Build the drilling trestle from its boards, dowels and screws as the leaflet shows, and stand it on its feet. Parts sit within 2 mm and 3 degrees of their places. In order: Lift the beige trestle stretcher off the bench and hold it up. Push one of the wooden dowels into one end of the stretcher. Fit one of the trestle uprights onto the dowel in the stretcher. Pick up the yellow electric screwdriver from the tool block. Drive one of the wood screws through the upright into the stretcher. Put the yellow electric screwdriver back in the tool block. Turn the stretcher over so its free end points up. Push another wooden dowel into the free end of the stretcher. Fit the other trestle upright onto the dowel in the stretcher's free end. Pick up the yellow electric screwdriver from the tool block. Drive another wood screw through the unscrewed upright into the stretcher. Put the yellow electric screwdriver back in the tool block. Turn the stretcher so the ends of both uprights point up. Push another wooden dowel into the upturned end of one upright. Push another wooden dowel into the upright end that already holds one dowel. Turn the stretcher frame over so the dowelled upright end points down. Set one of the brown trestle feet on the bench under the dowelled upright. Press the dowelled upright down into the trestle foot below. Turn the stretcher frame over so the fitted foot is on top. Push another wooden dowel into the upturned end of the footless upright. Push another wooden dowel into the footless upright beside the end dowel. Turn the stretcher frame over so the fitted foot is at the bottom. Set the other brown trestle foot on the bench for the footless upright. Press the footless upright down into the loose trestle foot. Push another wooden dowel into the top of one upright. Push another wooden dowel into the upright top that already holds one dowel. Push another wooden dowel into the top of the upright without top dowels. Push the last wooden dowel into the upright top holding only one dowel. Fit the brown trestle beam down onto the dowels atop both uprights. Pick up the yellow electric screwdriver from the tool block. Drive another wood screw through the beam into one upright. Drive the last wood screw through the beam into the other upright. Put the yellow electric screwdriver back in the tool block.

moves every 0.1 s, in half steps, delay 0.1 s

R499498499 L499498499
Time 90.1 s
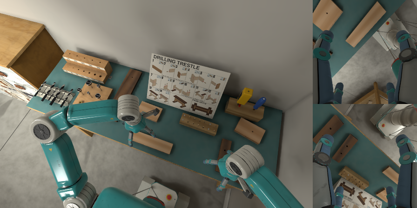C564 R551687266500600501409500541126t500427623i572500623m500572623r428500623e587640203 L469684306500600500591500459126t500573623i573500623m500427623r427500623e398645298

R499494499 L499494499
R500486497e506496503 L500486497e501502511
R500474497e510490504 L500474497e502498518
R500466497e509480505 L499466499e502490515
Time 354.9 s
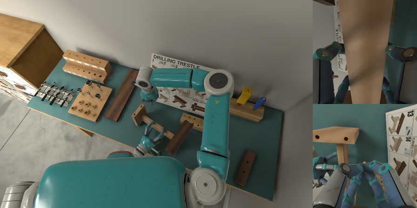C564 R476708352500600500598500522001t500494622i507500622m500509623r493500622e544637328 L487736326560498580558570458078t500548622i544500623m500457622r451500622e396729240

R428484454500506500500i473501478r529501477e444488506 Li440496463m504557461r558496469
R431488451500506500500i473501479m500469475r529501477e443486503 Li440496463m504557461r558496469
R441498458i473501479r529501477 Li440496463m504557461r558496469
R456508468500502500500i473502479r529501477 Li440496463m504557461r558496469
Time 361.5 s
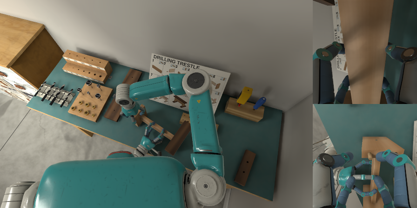C564 R457711334500600501599500516056t500465623i534500623m500534623r466500623e527637330 L487738326560498580558570458078t500548622i544500623m500457622r451500622e395729243

R502502483 Li440496463m505557461r557496470
R502502489 Li440496463m505557461r557496470
Li440496463m505557461r557496470
R500498497 Li440496463m505557461r557496470
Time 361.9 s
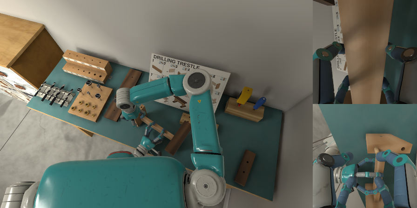C564 R457712331500600501599500516057t500465623i534500623m500535623r465500623e527637330 L487738326560498580558570458078t500548622i544500623m500457622r451500622e395729243

Li440496463m505557461r557496470
Li440496463m505557461r557496470
R498498496 Li440496463m505557461r557496470
R498502496 Li440496463m505557461r557496470
R498508496 Li440496463m505557461r557496470
R499512499 Li440496463m505557461r557496470
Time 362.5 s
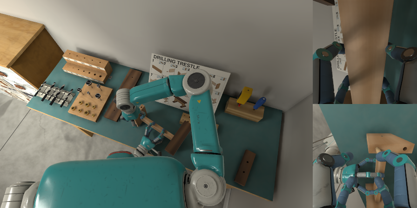C564 R457713330500600500599500516057t500465623i534500623m500535623r465500623e526638330 L487738326560498580558570458078t500548622i544500623m500457622r451500622e395729243

R499512499 Li440496463m505557461r557496470
R501516499i503500501 Li440496463m505557461r557496470
R501520499499500499500 Li440496463m505557461r557496470
R503524497i506500502 Li440496463m505557461r557496470
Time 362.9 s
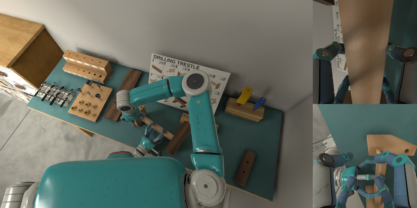C564 R457715330499600501599500516057t500465623i530500621m500535623r465500623e526639330 L487738326560498580558570459078t500548622i544500623m500457622r451500622e394729243

R503524500i509500503 Li440496463m505557461r557496470
R504524501i513500504 Li440496463m505557461r557496470
R504526504i515500504 Li440496463m505557461r557496470
R504526504i517500505 Li440496463m505557461r557496470
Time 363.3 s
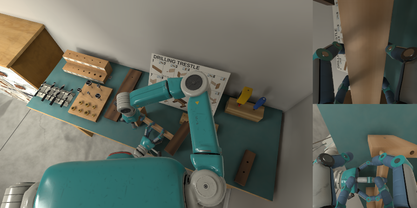C564 R456717330499600502599500516057t500465623i526500620m500535623r465500623e525641330 L486738326560498580558570458078t500548622i544500623m500457622r451500622e394729243

Ri520500505 Li440496463m505557461r557496470
R507522504i522500505 Li440496463m505557461r557496470
R507520507i524500504 Li440496463m505557461r557495470
Ri523500503 Li440496463m505557461r557495470
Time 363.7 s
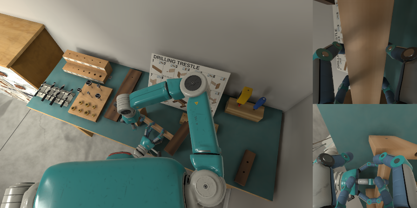C564 R456719329499600502599500517057t500465623i531500623m500535623r465500623e525642330 L487738326561498579557570458078t500548622i544500623m500457623r451500622e394729243

Ri521500502 Li440496463m505557461r557495470
Ri522500502 Li440496463m505557461r557495470
R509506508i523500502 Li440496463m505557461r557495470
R509496508i523500501 Li440496463m505557461r557495470
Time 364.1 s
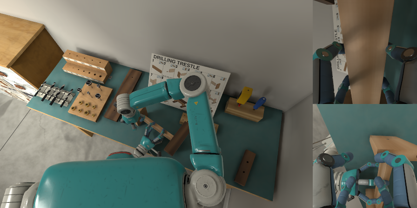C564 R456719329499600502598500517057t500465623i531500623m500535623r465500623e525642330 L487738326561498579557570458078t500548622i544500623m500457623r451500622e394729243

R507492507i523500501 Li440496463m505557461r557495470
R506492505 Li440496463m505557460r557495470
R503484500i506500499 Li440496463m505557461r557495470
R500474497i488500500 Li440496463m505557461r557495470
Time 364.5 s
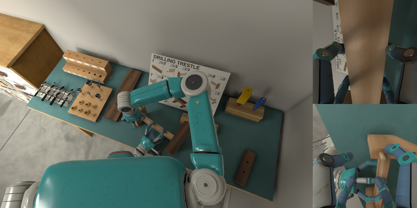C564 R457717330500600500599500516057t500465623i553500624m500535623r465500623e526641330 L487738326560498580557570458078t500548622i544500623m500457622r451500622e394729243

R500470497i483500499 Li440496463m505557461r557495470
R500470497i484500499 Li440496463m505557461r557495470
R500476500i490500499 Li440496463m505557461r557495470
R500484500 Li440496463m505557461r557495470
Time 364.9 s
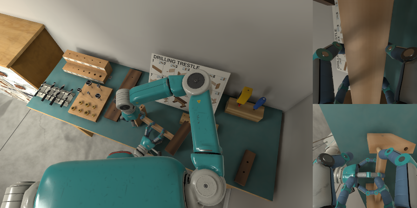C564 R457712330500600500599500516057t500465623i538500623m500535623r465500623e526638330 L487738326560498580558570458078t500548622i544500623m500457622r451500622e395729243

R499490499 Li440496463m505557461r557495470
Li440496463m505557461r557495470
Li440496463m505557461r557495470
R501498499 Li440496463m505557461r557495470
Li440496463m505557461r557495470
R501500499 Li440496463m505557461r557495470
R501506499 Li440496463m505557461r557495470
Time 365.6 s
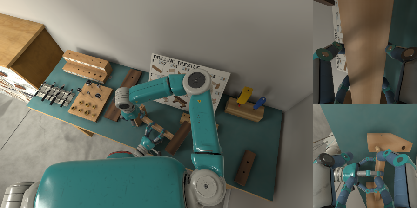C564 R457711330500600500599500516057t500465623i535500623m500535623r465500623e527637330 L487738326560498580558570458078t500548622i544500623m500457622r451500622e395729243

R501510499 Li440496463m505557461r557495470
R501510499 Li440496463m505557461r557495470
R499510499 Li440496463m505557461r557495470
R499512499 Li440496463m505557461r556495470
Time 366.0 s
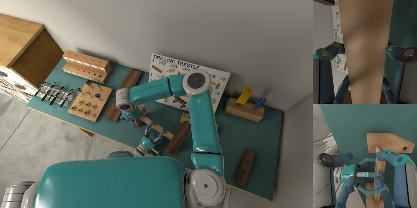C564 R457713331500600500599500516057t500465623i535500623m500535623r465500623e527638330 L487738326560498580558570458078t500548622i544500623m500457622r451500622e395729243

R501512499 Li440496463m505557461r556495470
R501514499 Li440496463m505557461r556495470
R503518497 Li440496463m505557461r556495470
R501522496 Li440496463m505557461r556495470
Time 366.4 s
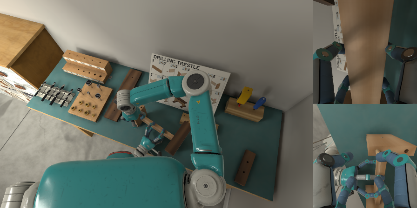C564 R457715331500600502599500516057t500465623i533500621m500535623r465500623e526640330 L487738326560498580558570459078t500548622i544500623m500457622r451500622e394729243

R503528494 Li440496463m505557461r556495470
R504532493i504500504 Li440496463m505557461r556495470
R502534491i505500505 Li440496463m505557461r556495470
R504534490i507500506 Li440496463m505557461r556495470
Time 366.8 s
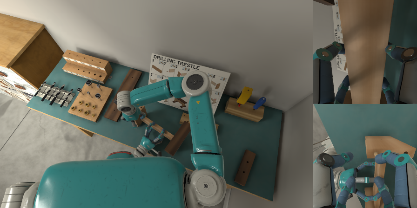C564 R457716332499600503599500516057t500465623i531500619m500535623r465500623e526640330 L487738325560498580558570459078t500548622i544500623m500457622r451500622e394729243

R504532490i508500507 Li440496463m505557461r556495470
Ri509500508 Li440496463m505557461r556495470
Ri510500508 Li440496463m505557461r556495470
Ri511500508 Li440496463m505557461r556495470
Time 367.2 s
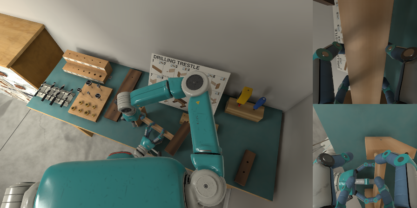C564 R457717332499600505599500515057t500465623i531500620m500535623r465500623e526641330 L487738325560498580558570459078t500548622i544500623m500457622r451500622e394729243

Ri512500508 Li440496463m505557461r556495470
R505534491i513500508 Lt500456485i440496463m505557461r556495471
R504536493 Li440496463m505557461r556495471
R504538493 Li440496463m505557461r556495471
R505540491 Li440496463m505557461r556495471
